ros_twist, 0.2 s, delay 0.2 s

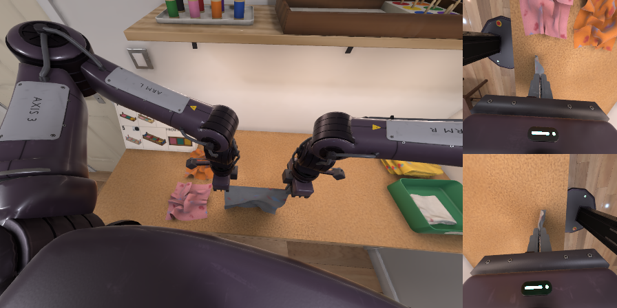R 385 -121 220, 0 0 -100, -98 -17 0, 2. L 344 104 220, 0 0 -100, 98 18 0, 2. Base. Camera 126 19 729, 57 15 -81, 26 -97 0

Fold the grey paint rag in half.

right_twist: {linear: {x: 0.095, y: 0.017, z: -0.061}, angular: {x: 0.00, y: 0.00, z: 0.00}}
right_gripper: {position: 0.000}
left_twist: {linear: {x: 0.094, y: 0.016, z: -0.061}, angular: {x: 0.00, y: 0.00, z: 0.00}}
left_gripper: {position: 0.000}
cmd_vel: {linear: {x: 0.000, y: 0.000}, angular: {z: 0.00}}
